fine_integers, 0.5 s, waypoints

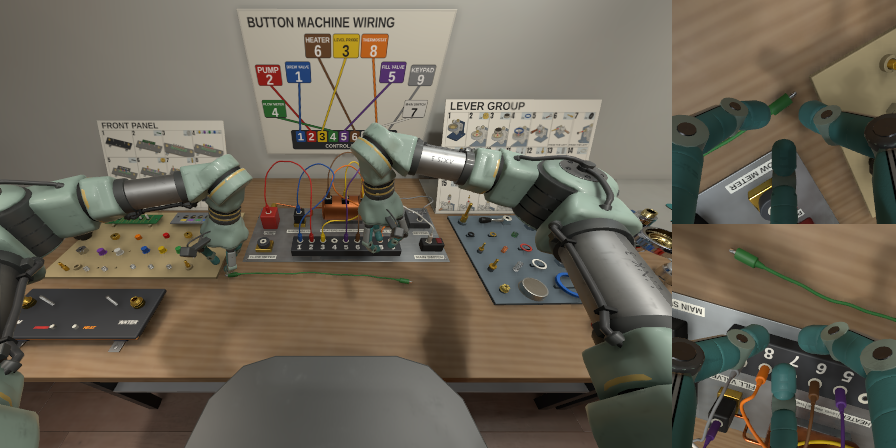R 502 -112 125, -1 -17 -99, 29 94 -16, 23, tips 0 -20 147, 17 10 146, -17 10 147. L 475 271 88, -2 29 -96, -7 95 29, 23, tips 0 20 146, 17 -9 146, -17 -10 146. Base. Head 0 42. Camera 110 1 548, 73 0 -68, 0 -100 0
50199,-11196,12543,4614,30799,-2652,2330,0,-1987,14676,1668,995,14626,-1708,972,14657,47516,27087,8776,1083,-30927,-4623,2307,0,1998,14641,1658,-942,14640,-1695,-975,14633,0,0,0,-11,7407

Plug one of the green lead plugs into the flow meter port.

48317,-16479,6800,2593,31204,-4585,2341,0,-1985,14680,1696,1017,14640,-1735,989,14669,50261,25891,6619,1466,-30877,-4612,2243,0,1904,14564,1660,-962,14631,-1665,-980,14634,-36,45,4,-25,7406
